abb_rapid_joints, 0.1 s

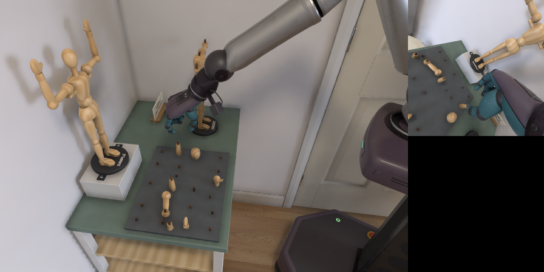R joints -22 42 7 85 -16 17 -8, 617 281 211, 11 -19 -98, 73 68 -5, 24, tips 15 20 124, 15 74 125, 6 44 74, -10 40 66, -22 39 60. Torso joints 680. Camera 218 763 745, 41 -62 -67, -84 -55 -1
MoveAbsJ [-22.2,42.4,6.7,84.8,-15.6,17.3,-7.9], vmax, fine, tool0;
g_MoveTo 24.0;
Set_thumb [15.3,19.6,124.4];
Set_index [15.2,73.5,125.0];
Set_middle [6.2,43.6,74.2];
Set_ring [-9.7,40.5,65.8];
Set_little [-21.6,39.3,59.8];
Set_torso [679.7];

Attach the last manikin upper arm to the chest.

MoveAbsJ [-35.3,48.9,-4.2,81.9,-16.2,12.7,3.0], vmax, fine, tool0;
g_MoveTo 23.9;
Set_thumb [15.3,19.7,124.4];
Set_index [15.1,73.5,124.9];
Set_middle [6.1,43.5,73.7];
Set_little [-21.3,39.4,59.1];
